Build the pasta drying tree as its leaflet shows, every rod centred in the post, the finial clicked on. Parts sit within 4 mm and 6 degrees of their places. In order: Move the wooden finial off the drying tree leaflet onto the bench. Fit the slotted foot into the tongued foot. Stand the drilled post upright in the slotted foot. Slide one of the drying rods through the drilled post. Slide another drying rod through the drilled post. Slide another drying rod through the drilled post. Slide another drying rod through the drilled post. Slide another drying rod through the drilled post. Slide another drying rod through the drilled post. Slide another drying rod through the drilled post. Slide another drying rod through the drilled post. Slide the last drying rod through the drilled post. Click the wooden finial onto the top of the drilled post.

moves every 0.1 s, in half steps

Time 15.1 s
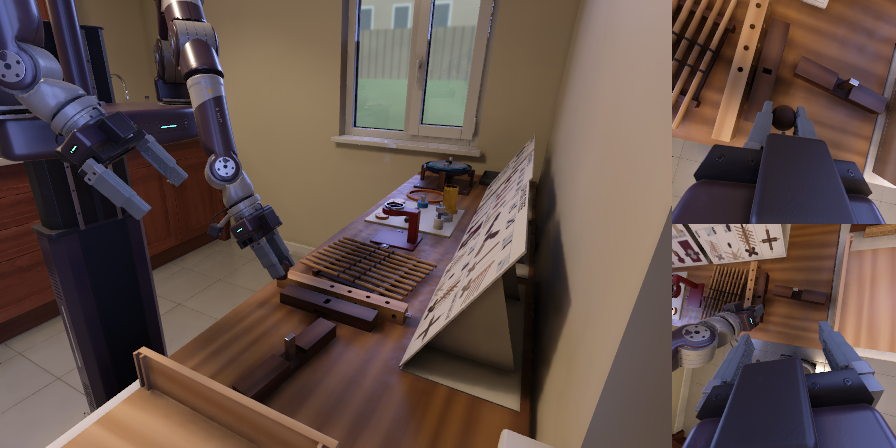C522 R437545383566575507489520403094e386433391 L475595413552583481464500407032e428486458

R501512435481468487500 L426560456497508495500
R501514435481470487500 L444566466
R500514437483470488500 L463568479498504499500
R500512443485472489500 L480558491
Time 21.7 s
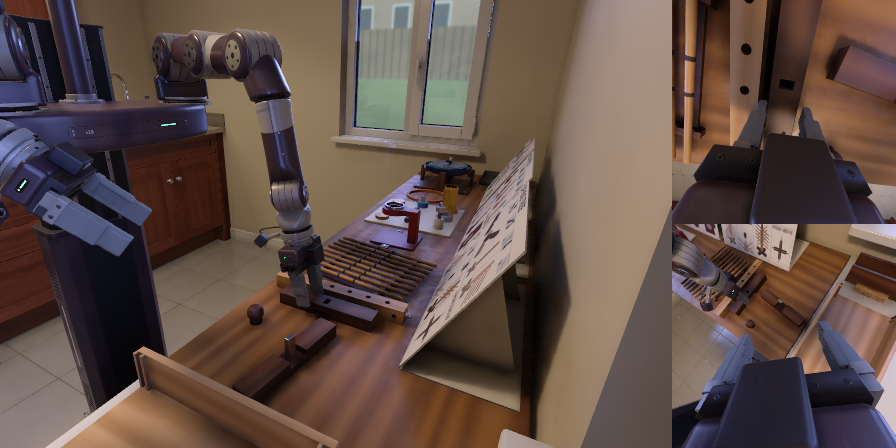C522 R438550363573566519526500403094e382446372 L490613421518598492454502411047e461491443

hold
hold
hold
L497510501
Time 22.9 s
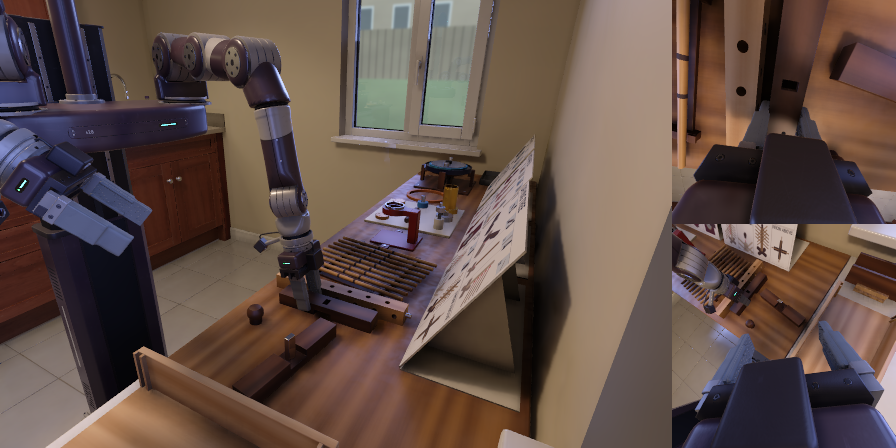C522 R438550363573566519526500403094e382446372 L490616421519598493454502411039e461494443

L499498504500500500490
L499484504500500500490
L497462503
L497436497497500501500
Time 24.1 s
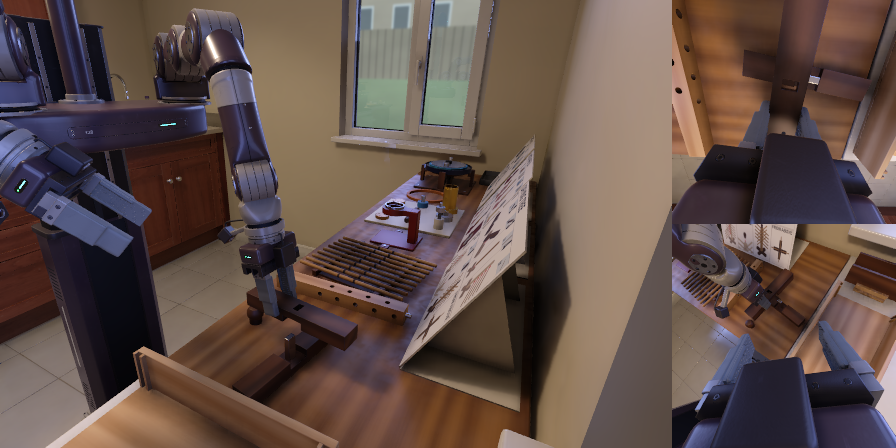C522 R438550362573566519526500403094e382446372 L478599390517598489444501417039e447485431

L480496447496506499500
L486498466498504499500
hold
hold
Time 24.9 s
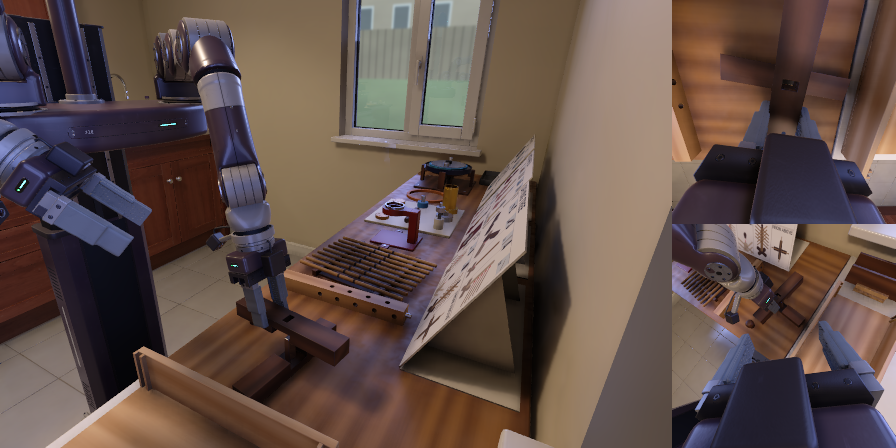C522 R438550363573566519526500403094e382446372 L476599383517598488442501419039e443489429

L501516503
L501524503
L501524503501502498500
L499518502
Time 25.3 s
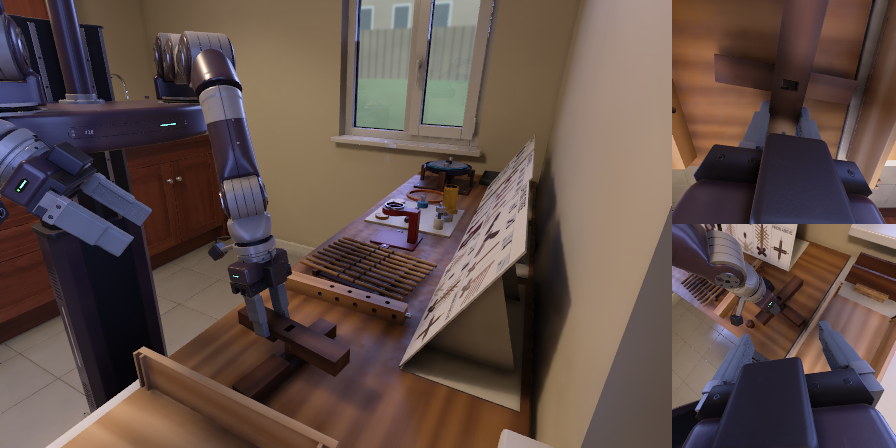C522 R438550363573566519526500403094e382446372 L476605383518598489441501419039e443494429

L499514504
L499510504
hold
L499498502
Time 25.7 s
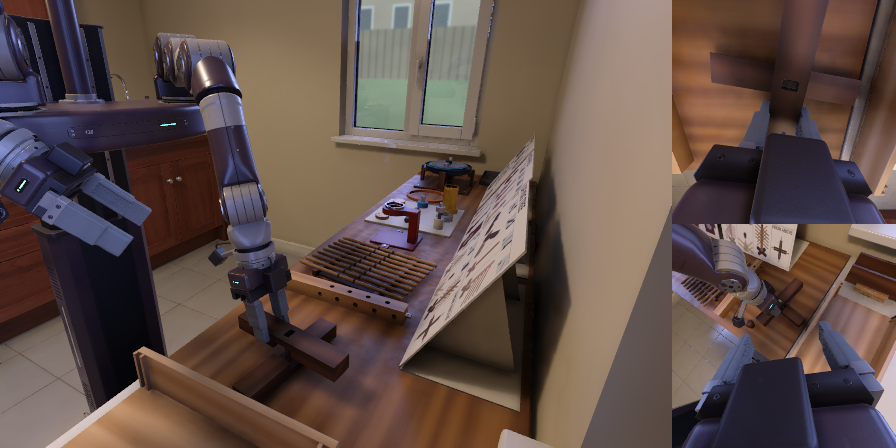C522 R438550363573566519526500403094e382446372 L476607383518598489441501419039e443497429

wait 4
L501496503
hold
hold
hold
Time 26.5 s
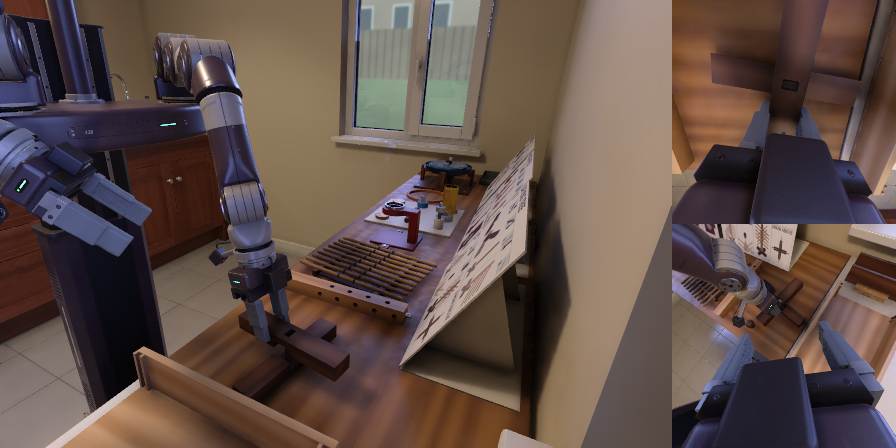C522 R438550363573566519526500403094e382446372 L476607383518598489441501419039e443497429

L499512502
L497528501
L497534503
L497530503
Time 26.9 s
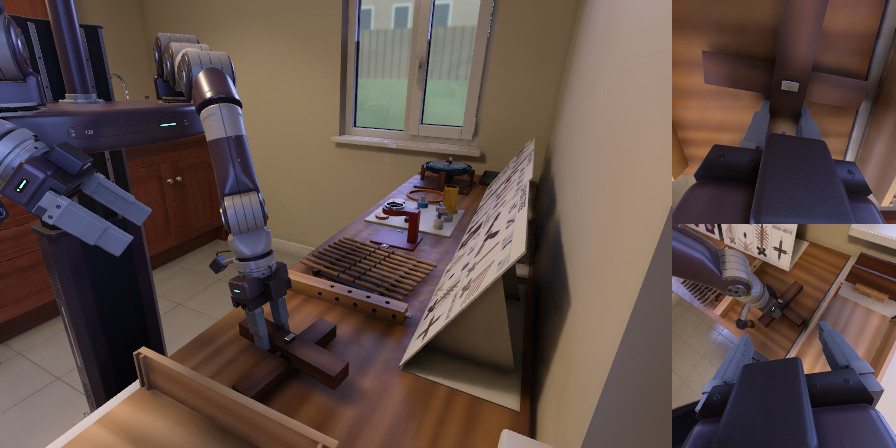C522 R438550363573566519526500403094e382446372 L476612383518598489441502419039e443502429

L497528503
L498524506
L499512504
hold
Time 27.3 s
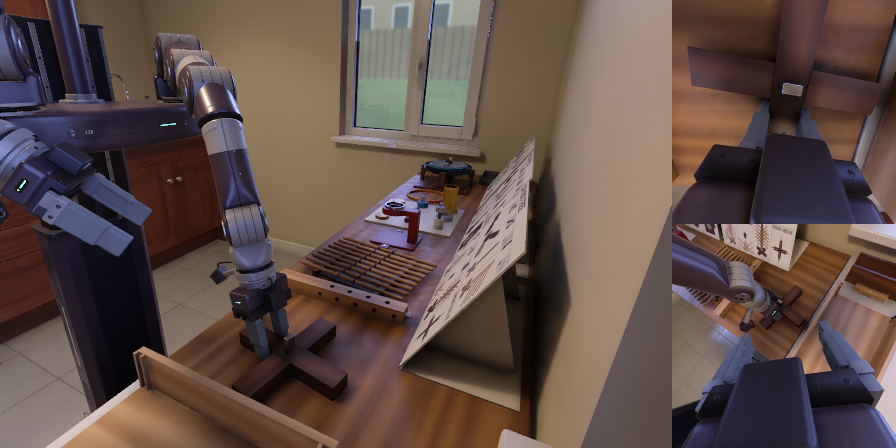C522 R438550363573566519526500403094e382446372 L476616384517598489441501419039e442508430

L499500504
hold
hold
L499502504500500500519
hold
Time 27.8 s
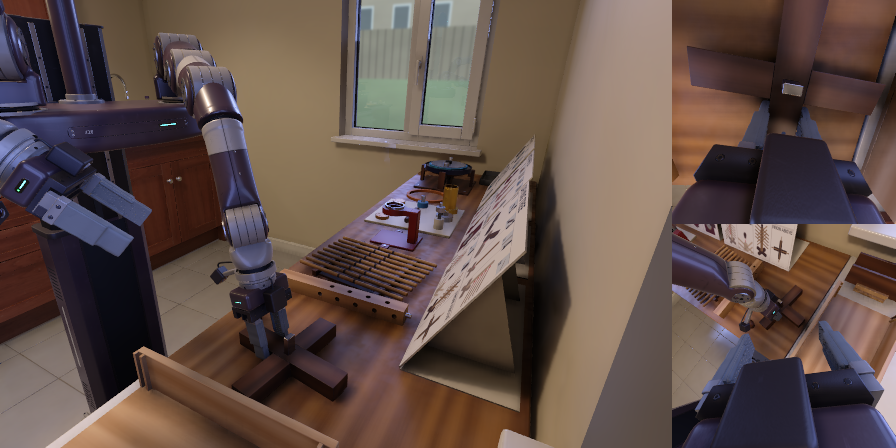C522 R438550363573566519526500403094e382446372 L476617384517598489441501419054e442508430

hold
L499496502
L499492502
L499474502
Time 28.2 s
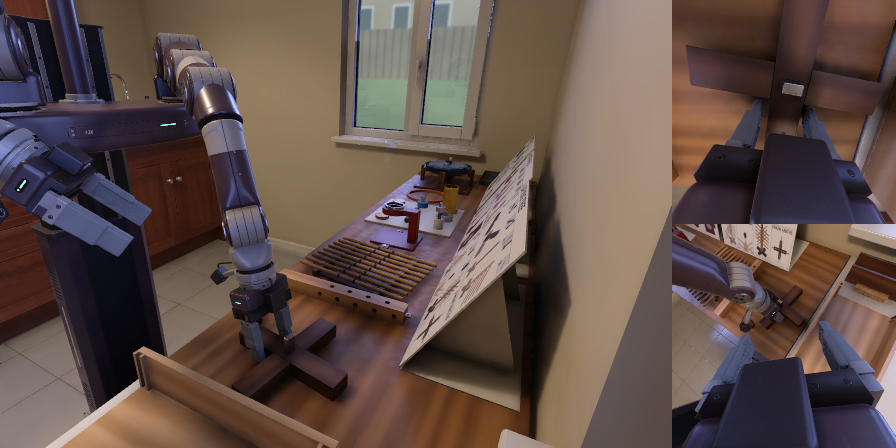C522 R438550363573566519526500403094e382446372 L476616384517598489441501419058e442508430

L503454505
L510436520499498502500
L520436542503496505500
L536456569504492508500
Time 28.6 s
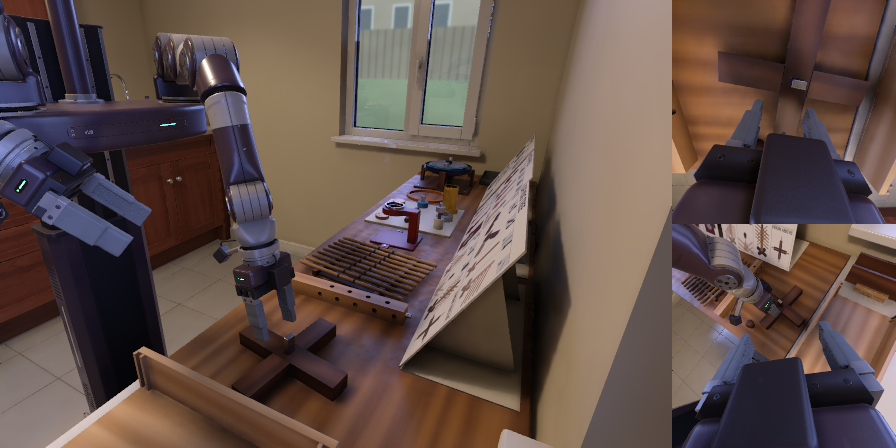C522 R438550363573566519526500403094e382446372 L478605387516598489442500418058e446493430

L548486590507490511500
L553502600509490511500
L553504600507490511500
L553504600507490511500
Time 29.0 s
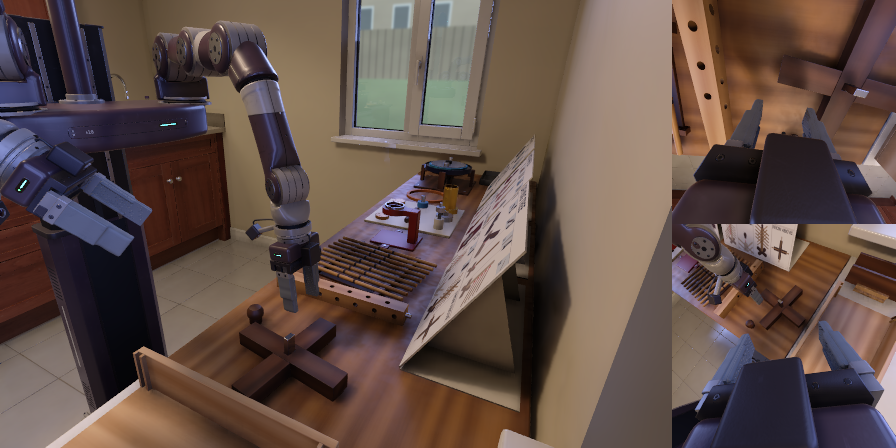C522 R438550363573566519526500403094e382446372 L488604406509599494448500415058e457489439

L549504599507490511500
L546502589507492511500
L541502579506492508500
L530502561504494506500
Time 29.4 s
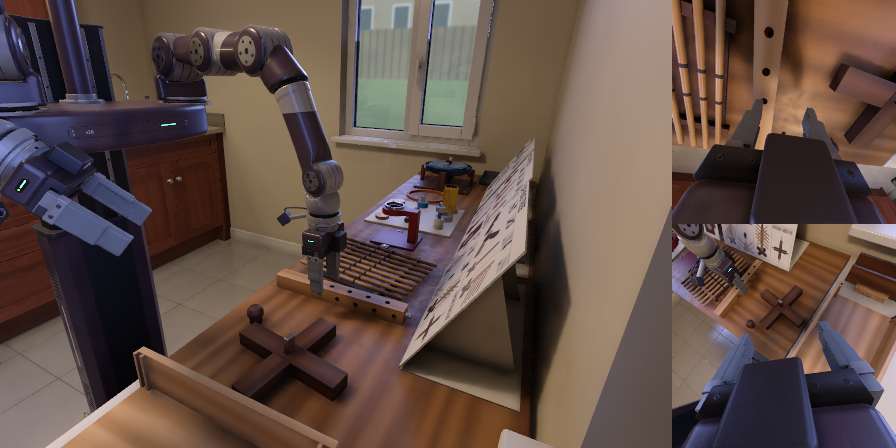C522 R438550363573566519526500403094e382446372 L498605424502600499453500412058e467489449

L520500542504496506500
L509500522
hold
L499498502
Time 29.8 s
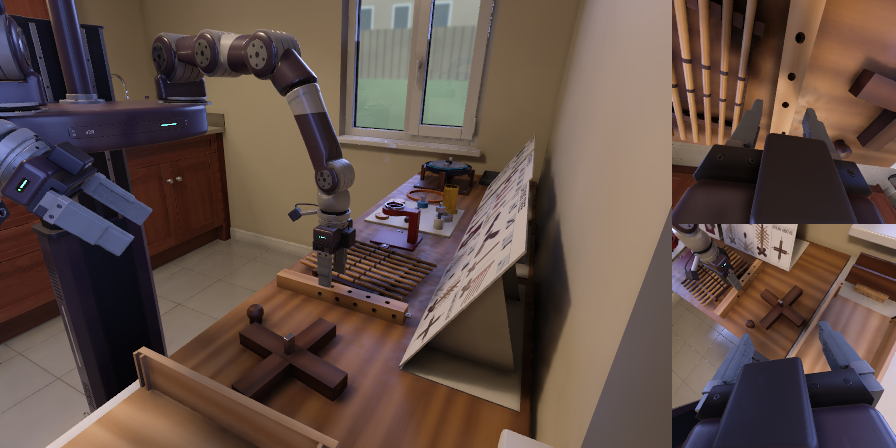C522 R438550363573566519526500403094e382446372 L501606430499600500455500411058e469490452

hold
hold
L498506499
L497516497499498497500
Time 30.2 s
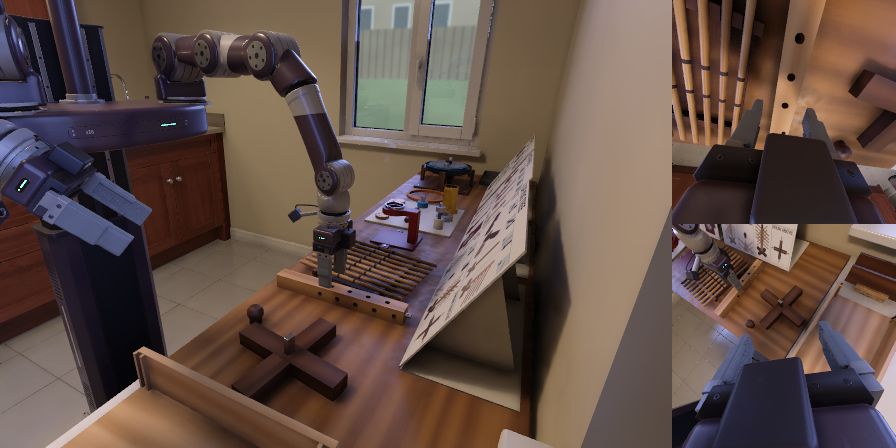C522 R438550363573566519526500403094e382446372 L501607430499600501455500411058e469491452

L496526499
L500534500
L499536502
L499532502500500500500
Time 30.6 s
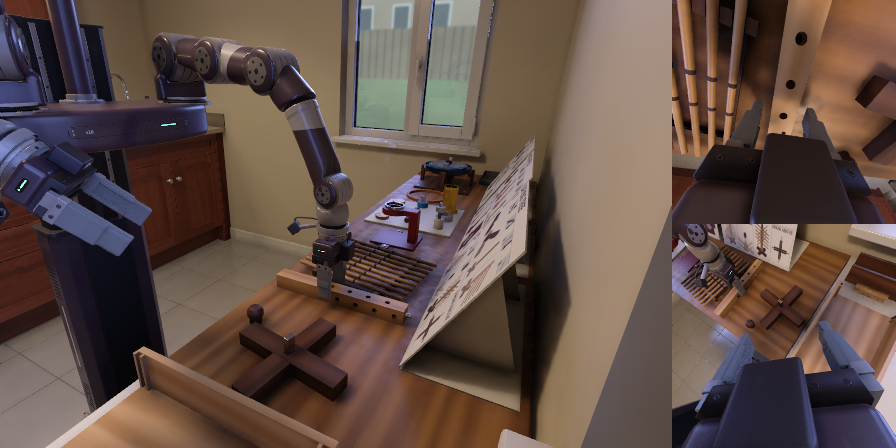C522 R438550363573566519526500403094e382446372 L501614429500600500456500410058e469498452

L499518502
hold
hold
hold
L497498501500500500460
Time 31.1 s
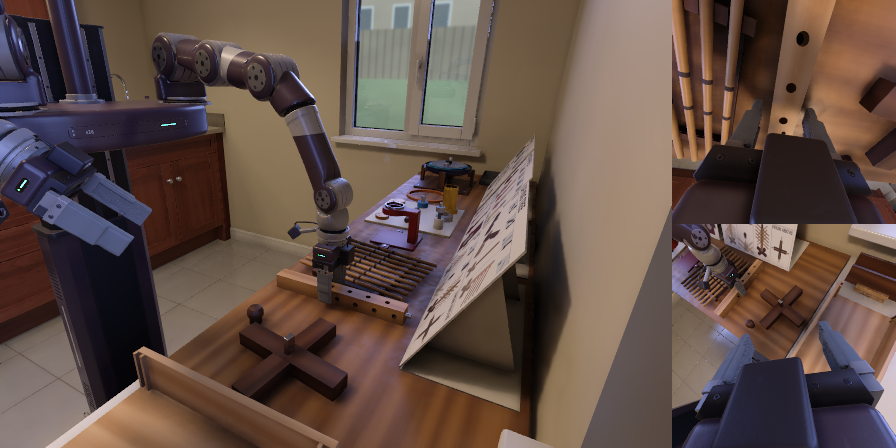C522 R438550363573566519526500403094e382446372 L501615429500600500456500410058e468501452

L497498501500500500460
L499498502500500500460
L499498502500500500466
hold
hold
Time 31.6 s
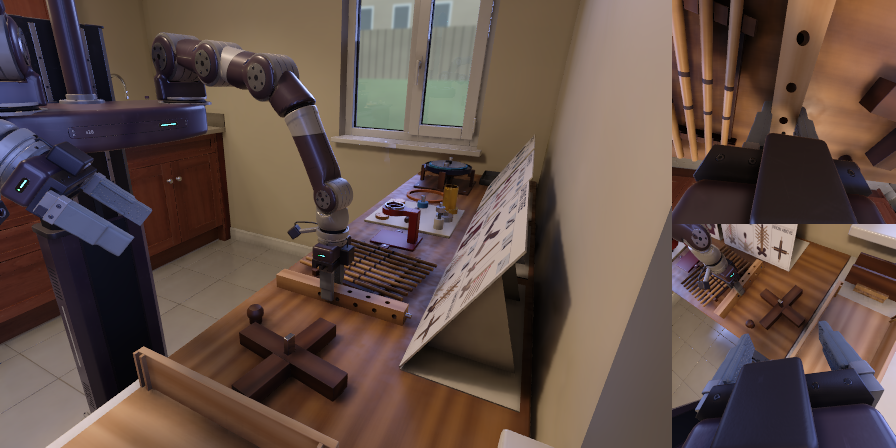C522 R438550363573566519526500403094e382446372 L501615429500600501456501410034e468501452

L499486502
L499464502
L496438492496500494500
L491422476487500487500
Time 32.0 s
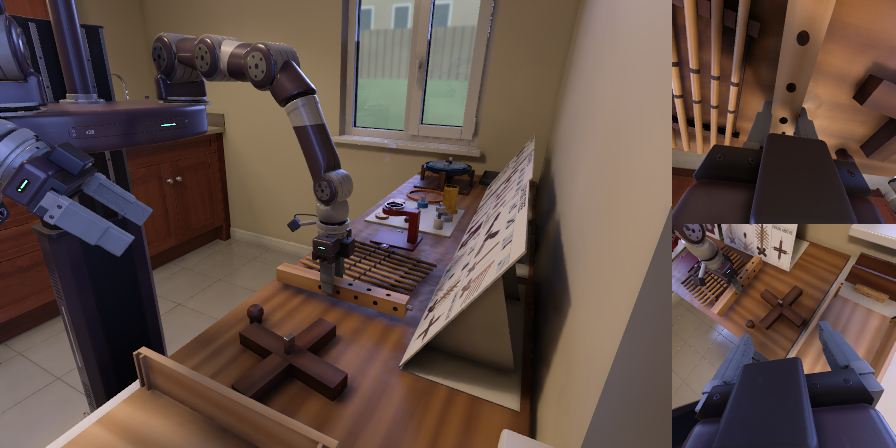C522 R438550363573566519526500403094e382446372 L501609429502600499456500410034e469493452

L486420460483500482500
L481424449479500476500
L479430442475500473500
L479434442475500473500
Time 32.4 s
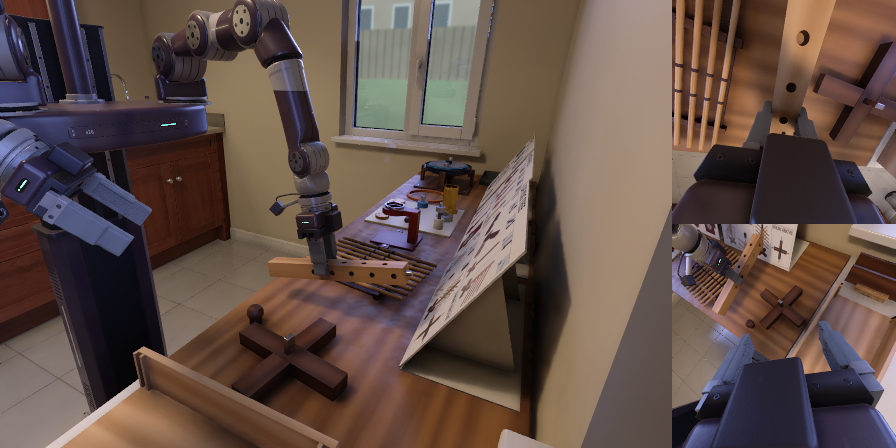C522 R438550363573566519526500403094e382446372 L498594419519597484455494411034e463475448

L481434443475500473500
L481436443477500473500
L482440446478502472500
L483446450478502472500
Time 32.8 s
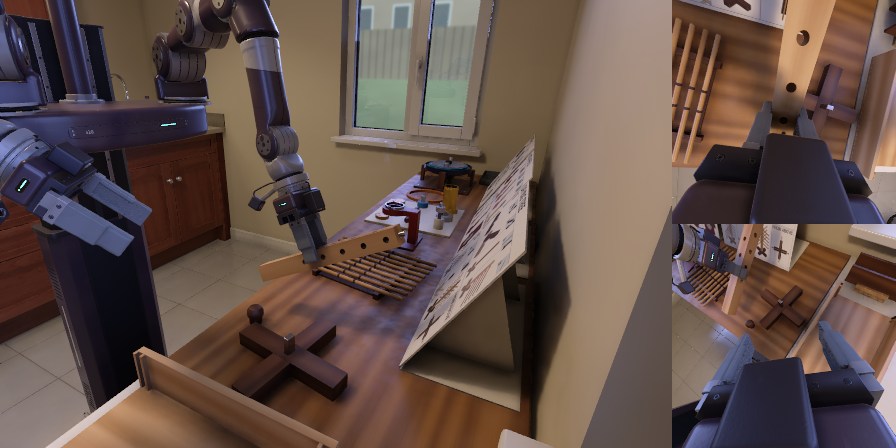C522 R438550363573566519526500403094e382446372 L494581407538587468453488412034e455465443

L486456455479500470500
L488466460481500468500
L489472463482502465500
L489476465484502465500
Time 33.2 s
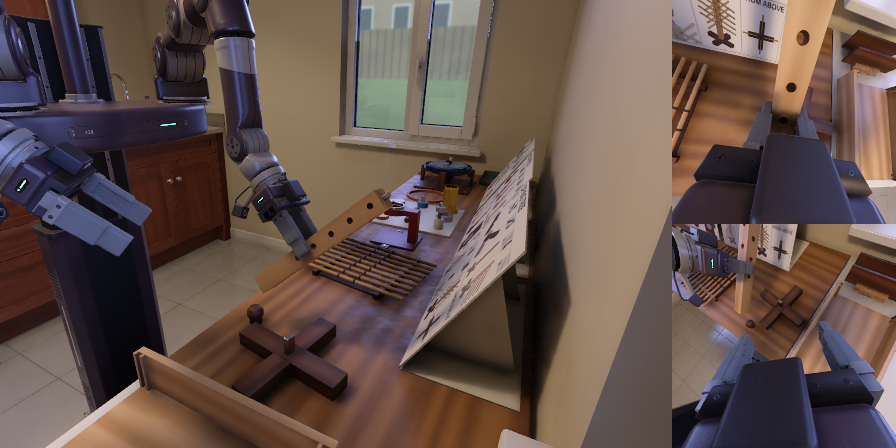C522 R438550363573566519526500403094e382446372 L492573396558568455449488415034e446467436

L488478466484500465500
L489478469484500465500
L489476469484502465500
L487478468484502465500
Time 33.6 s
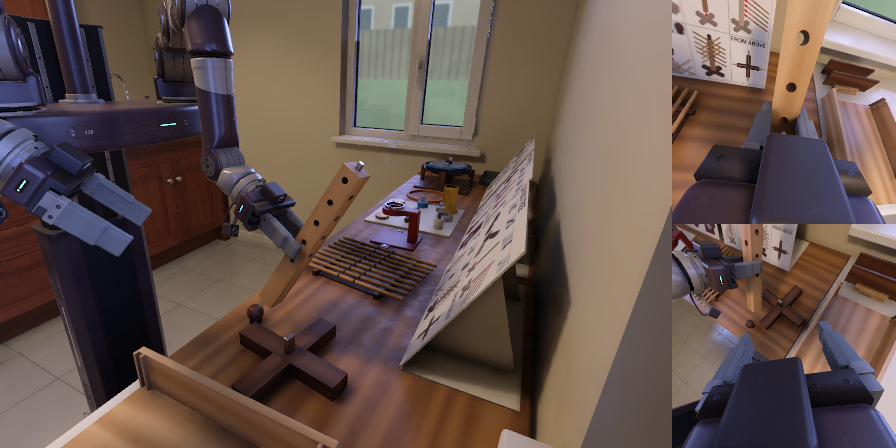C522 R438550363573566519526500403094e382446372 L490569390571549449446491416034e442473431

L487478470486500466500
L487478470484500465500
L485476468484502465500
L485476470484502465500
